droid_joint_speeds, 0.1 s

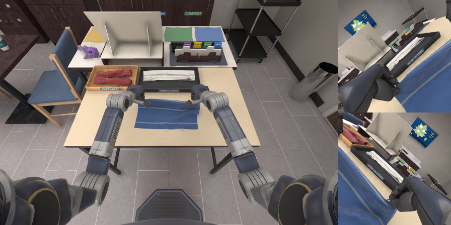R joints 30 24 -47 82 12 -47 7, 606 -135 92, 25 6 -97, 95 20 26, 0, tips 15 41 125, 22 51 126, 4 50 126, -13 47 122, -27 49 109. L joints 18 20 -27 82 12 -48 -3, 606 147 89, 25 -5 -97, -95 20 -26, 0, tips 15 -37 125, 22 -51 126, 3 -49 126, -13 -47 121, -28 -49 110. Torso joints 708. Base. Head 0 56. Camera 105 0 707, 56 0 -83, 0 -100 0

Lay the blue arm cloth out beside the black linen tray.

[-0.28, 0.33, 0.05, -0.64, 0.14, 0.21, 0.09, 1.00, 0.000, 0.000, 0.000, 0.000, 0.000, 0.000, 0.000, 0.000, 0.000, 0.000, 0.000, 0.000, 0.000, 0.000, 0.000, -0.15, 0.35, 0.00, -0.65, 0.08, 0.20, 0.06, 1.00, 0.000, 0.000, 0.000, 0.000, 0.000, 0.000, 0.000, 0.000, 0.000, 0.000, 0.000, 0.000, 0.000, 0.000, 0.000, 0.000, 0.000, 0.000, 0.00, 0.00, 0.00]
